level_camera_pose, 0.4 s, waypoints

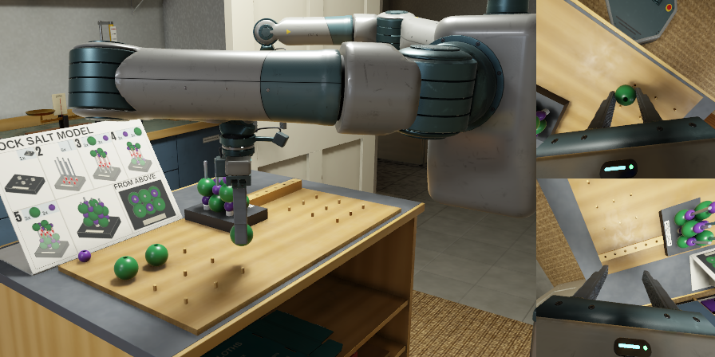R -4 287 1543, 0 100 0, -90 0 -44, 80. L -62 413 1051, 0 100 0, 3 0 -100, 46. Base. Camera 502, -1 27 96, 100 2 0
R499572636500600500410500456080 L484603513500600500503500400046 B500500500

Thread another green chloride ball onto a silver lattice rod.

L483588538500600501506501400043
